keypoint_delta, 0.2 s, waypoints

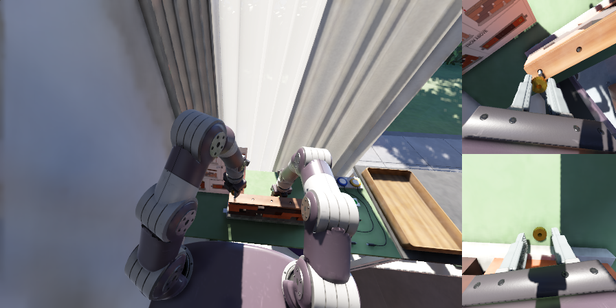R 263 847 423, 0 100 0, 99 0 15, 44. L 14 666 364, -1 100 0, 68 1 -74, 27. Base. Camera 891, 0 74 67, 100 0 0

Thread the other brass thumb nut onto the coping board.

R500501501499500500499500500 L503511500483499519519500480 B500500500
